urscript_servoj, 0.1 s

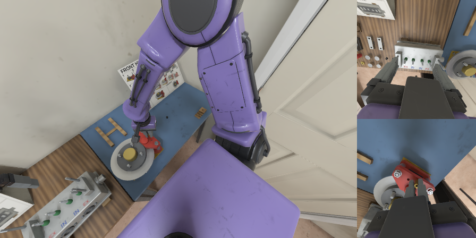R joints 153 -1 19 126 -8 -33 82, 390 -140 128, 0 0 -100, -67 -74 0, 11. L joints 164 -7 -10 115 28 -60 0, 448 286 244, 0 0 -100, 0 -100 0, 94. Torso joints 756. Base. Head -46 56. Camera 99 -51 660, 39 -40 -83, -72 -70 0
servoj([2.6650, -0.0174, 0.3310, 2.2004, -0.1331, -0.5760, 1.4350]) # right
rq_move(225) # right
servoj([2.8598, -0.1200, -0.1794, 2.0013, 0.4912, -1.0434, 0.0033]) # left
rq_move(0) # left
set_torso([0.756])
set_base([0.000, 0.000, 0.0000])
set_head([-0.7999, 0.9816])

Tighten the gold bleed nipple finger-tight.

servoj([2.6655, -0.0176, 0.3296, 2.2014, -0.1293, -0.5726, 1.4405]) # right
rq_move(236) # right
set_base([0.000, 0.000, 0.0003])
set_head([-0.7979, 0.9808])
